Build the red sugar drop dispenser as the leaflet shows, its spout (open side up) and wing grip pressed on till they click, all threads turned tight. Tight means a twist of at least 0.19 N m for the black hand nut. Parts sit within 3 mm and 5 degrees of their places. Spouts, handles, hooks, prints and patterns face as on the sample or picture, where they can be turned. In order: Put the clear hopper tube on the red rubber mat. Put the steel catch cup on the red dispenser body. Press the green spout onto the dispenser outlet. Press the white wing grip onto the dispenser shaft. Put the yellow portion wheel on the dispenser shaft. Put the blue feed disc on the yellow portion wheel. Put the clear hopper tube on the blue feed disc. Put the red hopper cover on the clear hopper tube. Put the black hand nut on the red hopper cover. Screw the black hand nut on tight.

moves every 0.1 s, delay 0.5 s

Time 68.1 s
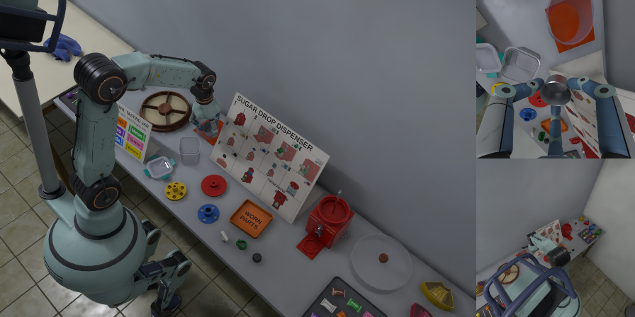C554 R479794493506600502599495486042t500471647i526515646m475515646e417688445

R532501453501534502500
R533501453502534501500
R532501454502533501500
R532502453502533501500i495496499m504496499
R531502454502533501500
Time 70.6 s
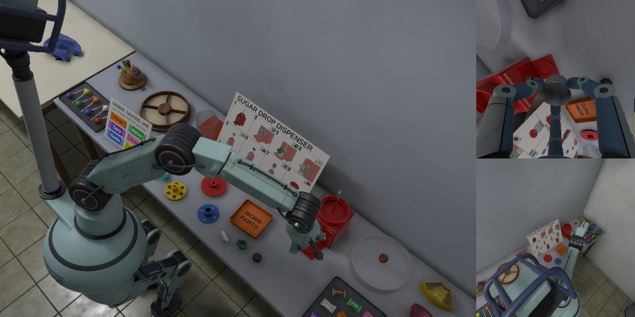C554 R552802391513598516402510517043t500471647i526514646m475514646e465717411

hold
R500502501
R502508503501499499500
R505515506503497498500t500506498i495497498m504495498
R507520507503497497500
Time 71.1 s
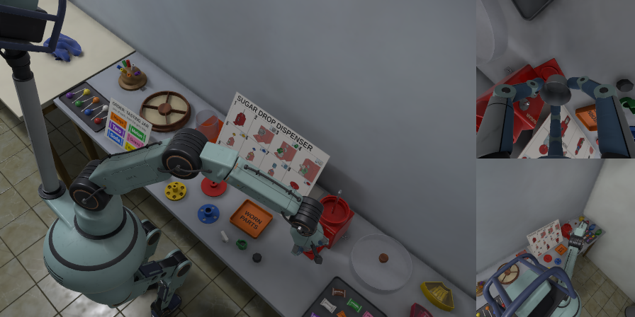C554 R555810393515598515404510525043t500471647i526514646m475514646e469721411

R507521508503497496500
R507519508503497496500
R507516507503498497500
R507512507502499498500
R506509506
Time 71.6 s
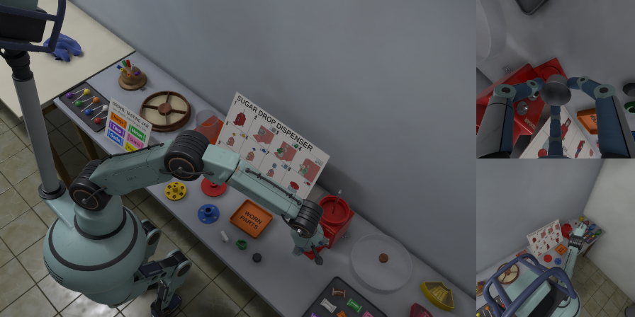C554 R557815395516597519403512523043t500471647i526515646m475514646e470723411

R503507504501500499500i497496499
R501506501
R498504498
R497502497
R498501498499500501500
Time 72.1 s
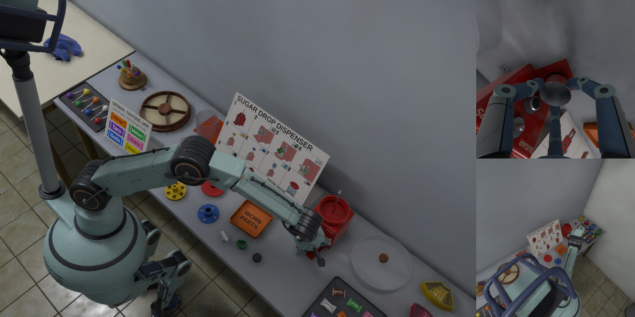C554 R561823399520595523403515520042t500471647i526515646m474514646e474728411

R499501499497500503500
R500502500495500505500
R501503501493500507500m506498498
R502503502492500508500
R503504503493500507500
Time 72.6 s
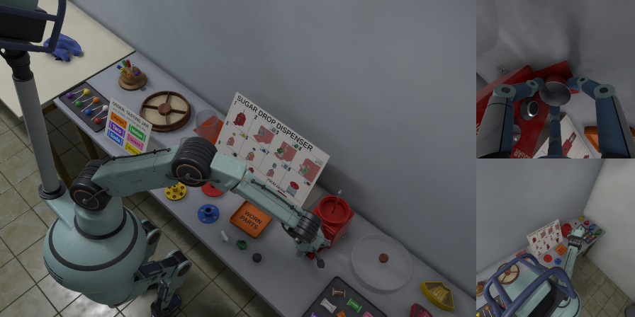C554 R561826399521595524403516520043t500470647i526514646m474513646e474729411

R501503502496500504500
R500501500498500502500
hold
hold
Rt500505499i498498499m504498499
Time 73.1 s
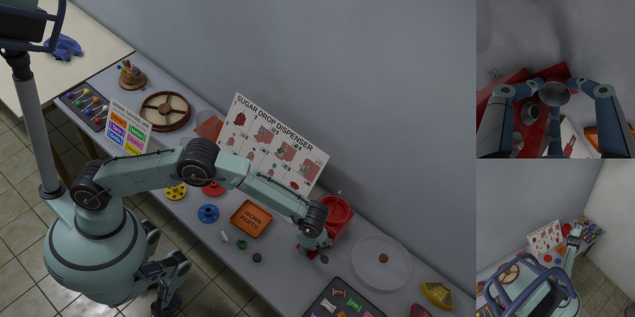C554 R561826399511599514402508519043t500470647i526514646m474513646e477732413

Rt500502500i499499500m501499500
Rt500499500i501501500m499501500
Rt500497500i503502500m497502500
Rt500495500i504503500m496502500
Ri504502500m497502500
hold
Ri501501500m499501500
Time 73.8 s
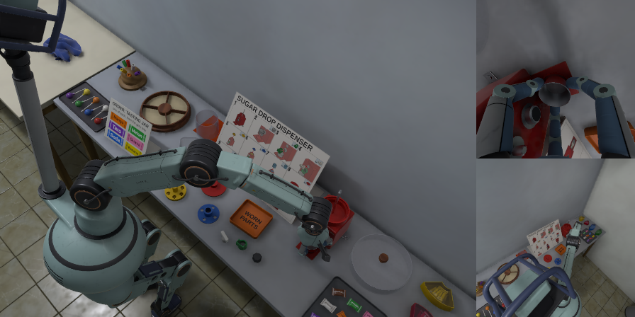C554 R562827400508599511402506519043t500470647i526513646m473514646e478735414

Ri501501500m500501500
R501497501m500501500
R500492501i500501500
R497482497
R493471493
R488461487
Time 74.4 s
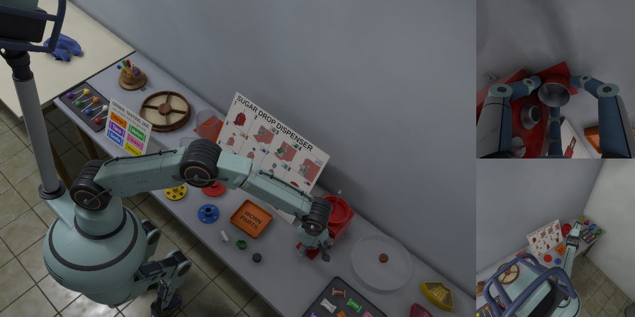C554 R561827400508599511402506519053t500465647i530516646m469516646e478735414

R484458484500499500500
R483464486500493501500
R484472489500486502500
R485486495500478503500
R484496499500471504500
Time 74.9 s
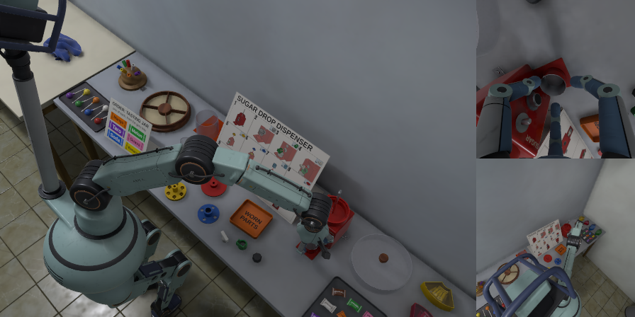C554 R559818398508599511402506519054t500465647i530517646m470517646e476730414

R482501503500467505500
R480503504501467506500
R478504504501468506500
R477504504501468506500
R477504505501467506500
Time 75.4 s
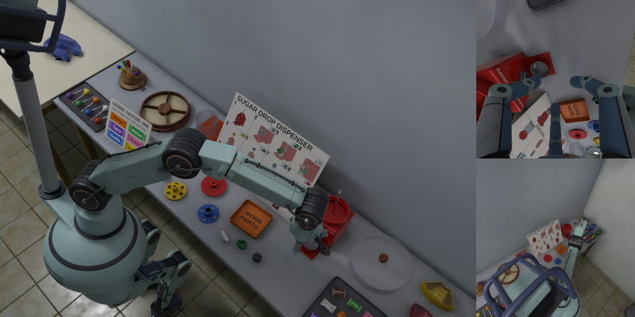C554 R551803392502599512400503493054t500465647i530517646m470517646e469721412

R477505505501467506500
R477505505502468506500
R476504505502467507500
R477505505501467507500
R478505505501468507500
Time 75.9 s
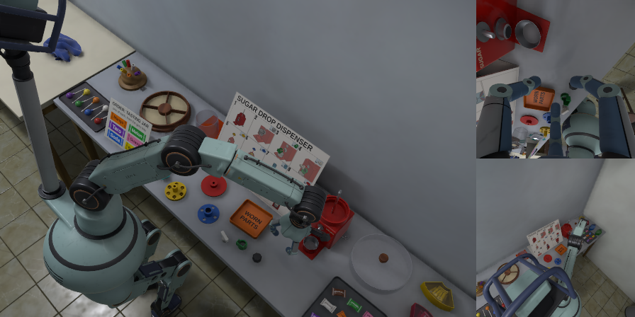C554 R538804394485598510423495437054t500465647i530517646m470517646e469720413

R478504505502468507500
R478504505502468507500
R479504505502467507500
R480505504502468508500
R481505504502468508500
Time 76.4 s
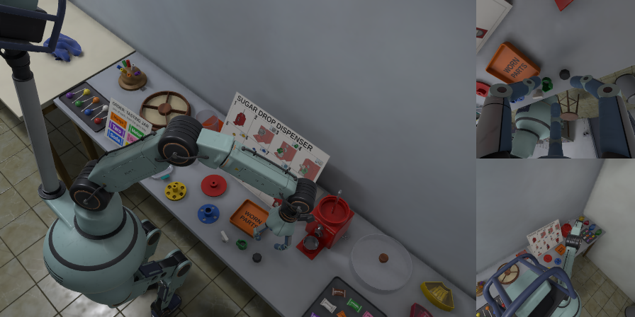C554 R525807396471596499474491404054t500465647i530517646m470517646e466716418

R483505504503468508500
R486505504503468508500
R489507503502471507500
R494514502501481505500
R498520501500492502500
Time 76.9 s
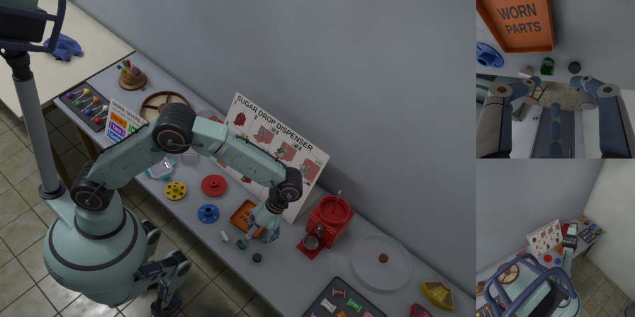C554 R514809398463591482535496406054t500465647i530517646m470517646e462712425

R500515500
R500505500
hold
hold
Rt500496500i498499501m502499501
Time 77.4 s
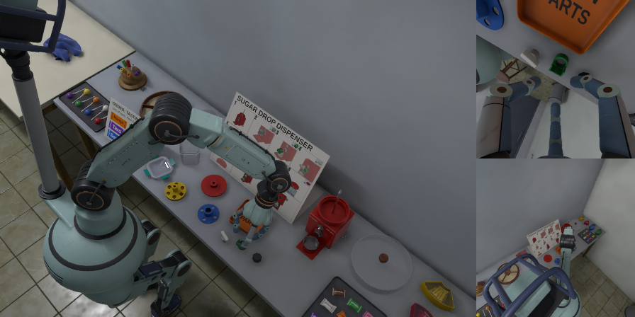C554 R508815399465588468574505433054t500465647i530517646m470517646e459709430

hold
Rt500496500
Rt500496500i498499501m502499501
Rt500496500
Rt500496500
Rt500496500i498499501m502499501
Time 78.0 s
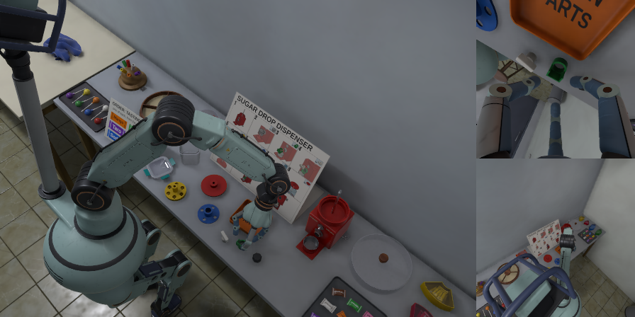C554 R508817399465588468574505433054t500463647i530517647m470517647e461711430

Rt500496500
hold
Ri498499501m502499501
hold
hold
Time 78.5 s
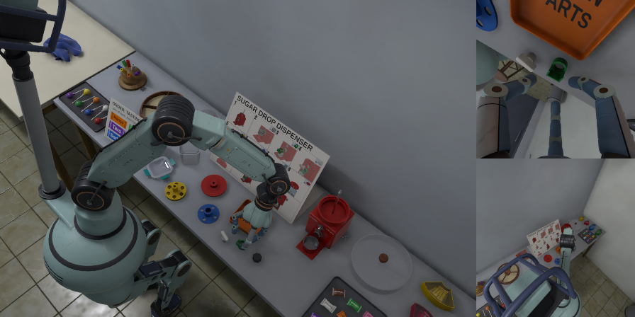C554 R508817399465588468574505433055t500457647i528516648m472516648e461711430

R503505496i488494500m512493500
R505511494500501501500i488493499m512493499
R504515495i487493499m513493498
R502516498500501500500i488493497m512494497
R500516500
R499515501m505497498
R499513501
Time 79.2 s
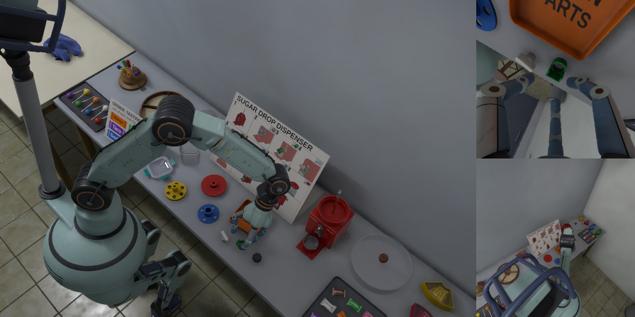C554 R508818399465588468574505433051t500454647i524514650m476514650e461711430

R499509501
R499505501
hold
hold
hold
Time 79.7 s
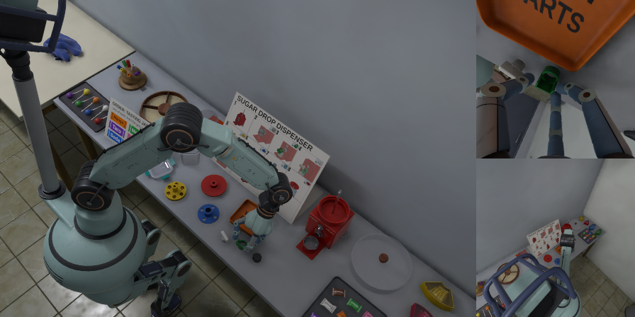C554 R509826398464588468573506432027t500454647i508505647m492505647e466716429

Rt500518499i496498497m504498497
hold
Rt500515500
Rt500519498i496496497m505496497
Rt500524496i494492495m508492495
Rt500527492i491488492m510488492
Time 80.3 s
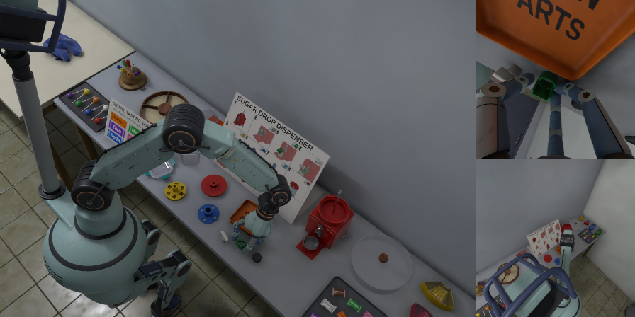C554 R509829398464588468573506432026t500454647i507504647m492504647e467717429

Rt500531488i489484489m512483489
Rt500532486i488479487m512480487
Ri489477487m511477487
hold
hold
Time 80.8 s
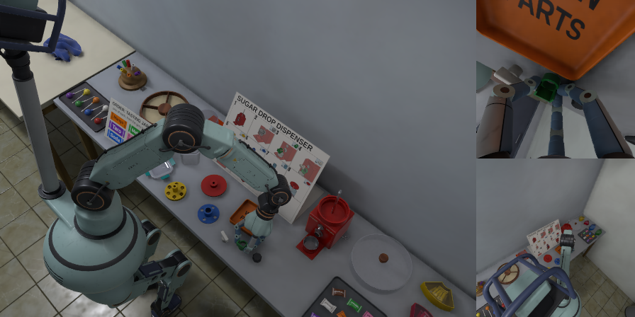C554 R509829398464588469573506432020t500466649i507508647m494508646e467717429

R498488502
R497473503502500499500
R502456501509500494500
R509448497517501488500
R520455492523502483500
R529470488525502480500
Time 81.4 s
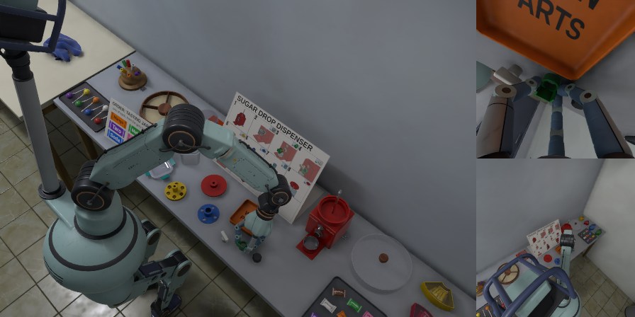C554 R509828398464588469573506432019t500467649i506507646m494507646e467717429

R536484485526501478500
R540494484526501477500
R541502484526502477500
R542506484526502476500
R541510484525502476500
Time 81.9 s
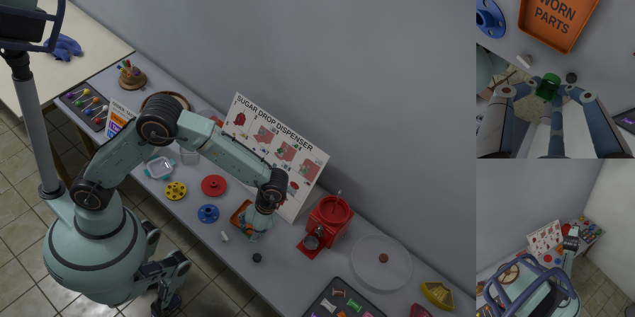C554 R515806398482598495574510433019t500467649i506507646m494507646e454704425

R539512486524503476500
R536513490524503475500
R532515494523503475500
R527516501518503480500
R522517508512502487500
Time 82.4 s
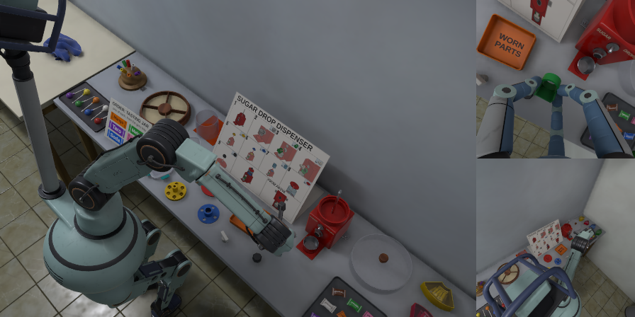C554 R537805391523588541576510436019t500467649i506507646m494507646e457708408

R519517515507501493500
R516516516
R510510511
hold
hold
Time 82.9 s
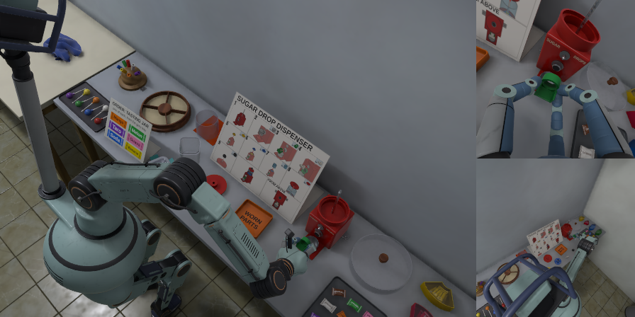C554 R556810389554552566576504435019t500467649i506507646m494507646e466725392

hold
R502505503500499501500
R505509506501498501500
R506509507
R505507506501499500500
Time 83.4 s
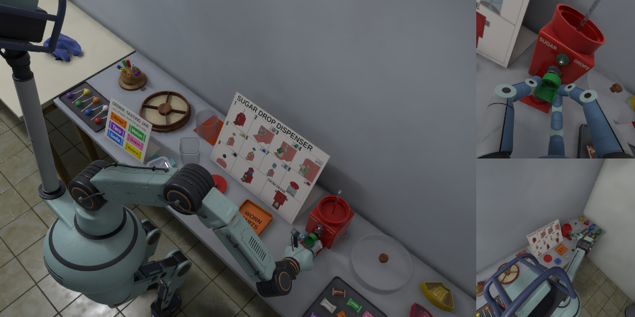C554 R562815394556547568575504434019t500467649i506507646m494507646e471733392

R505504505
R505502504
R504500504
R503500504
R502500503
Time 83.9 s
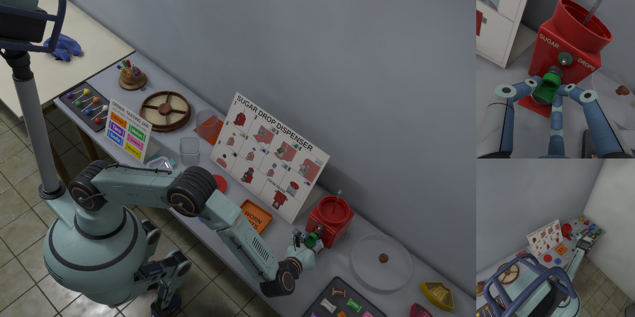C554 R563818396555547569577505436019t500467649i506507646m494507646e473736392

hold
hold
R500500500
hold
R502500502
